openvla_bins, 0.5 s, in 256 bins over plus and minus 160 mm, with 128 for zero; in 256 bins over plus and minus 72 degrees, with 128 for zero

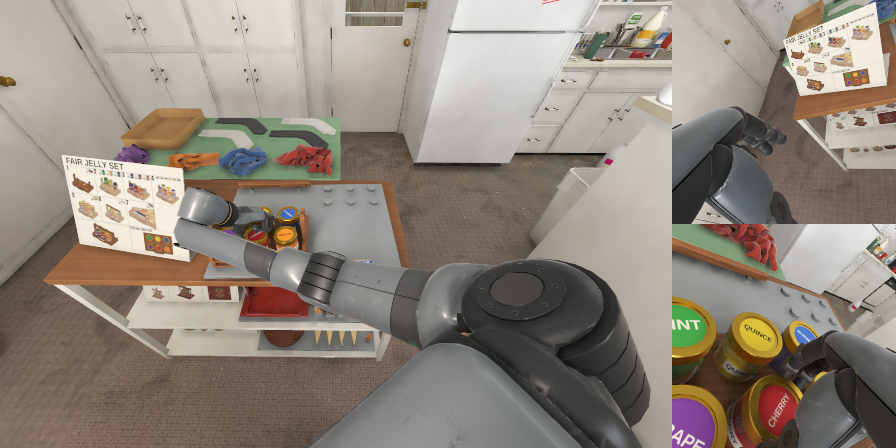R -243 29 765, 0 70 72, 66 -54 52, 64, tips 17 7 124, 27 88 125, 6 88 125, -14 43 56. L -554 186 164, 0 69 72, 57 59 -57, 96, tips 17 13 122, 29 -106 123, 6 -107 125, -18 -107 121. Base. Head -35 46. Camera 692, 0 -69 -72

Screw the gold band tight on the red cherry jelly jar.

129 126 127 128 94 92 187 128 125 127 128 131 128 128 131 128 128 128 128 128 128 128 128 128 128 255 128 128 128 128 128 128 128 128 128 128 128 128 128 128 128 128 128
